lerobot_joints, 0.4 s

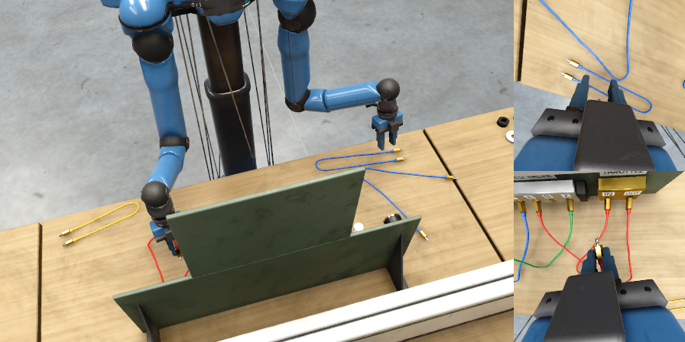R joints 14 9 113 7 -104 -20, 523 -296 172, 33 4 -94, 16 -99 1, 15. L joints 59 -4 122 12 -107 -44, 297 491 133, 26 4 -96, 18 -98 0, 37. Torso joints 833. Base. Camera 1206 -140 1473, -57 10 -82, 24 97 -6
{"right_j1.pos": 13.7, "right_j2.pos": 8.9, "right_j3.pos": 113.3, "right_j4.pos": 7.2, "right_j5.pos": -104.1, "right_j6.pos": -20.3, "right_grip.pos": 16, "left_j1.pos": 59.0, "left_j2.pos": -4.1, "left_j3.pos": 122.0, "left_j4.pos": 12.0, "left_j5.pos": -107.4, "left_j6.pos": -44.2, "left_grip.pos": 40, "t1.pos": 833.1, "forward.pos": 0.0, "left.pos": 0.0, "turn_left.pos": 0.0}

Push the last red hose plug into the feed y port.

{"right_j1.pos": 11.1, "right_j2.pos": 16.7, "right_j3.pos": 104.9, "right_j4.pos": 4.2, "right_j5.pos": -101.8, "right_j6.pos": -10.2, "right_grip.pos": 0, "left_j1.pos": 59.1, "left_j2.pos": -4.1, "left_j3.pos": 122.0, "left_j4.pos": 12.1, "left_j5.pos": -107.5, "left_j6.pos": -44.2, "left_grip.pos": 40, "t1.pos": 833.1, "forward.pos": -0.2, "left.pos": 0.0, "turn_left.pos": 0.0}
